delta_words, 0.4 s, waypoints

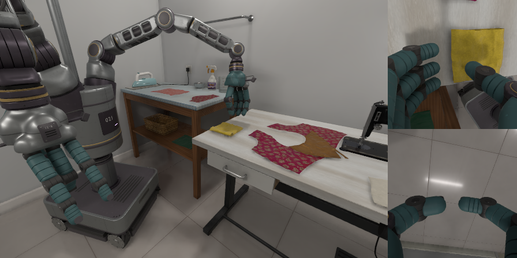R -378 332 382, 0 100 -1, 85 0 -52, 20, tips 0 -26 208, 37 164 206, 0 23 211, -37 164 206. L 242 318 1001, -2 96 -30, -69 -22 -69, 47, tips 0 39 232, 37 -36 235, 0 -36 235, -37 -36 235. Camera 514, -1 39 92, 100 2 0

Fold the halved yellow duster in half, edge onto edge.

R right 0 close 1t500500500i500501500m500500500r500500500 L left 28 up 6 near 36 tipaway 10 cw 25 tipright 5 close 2t500498500i500501500m500501500r500501500
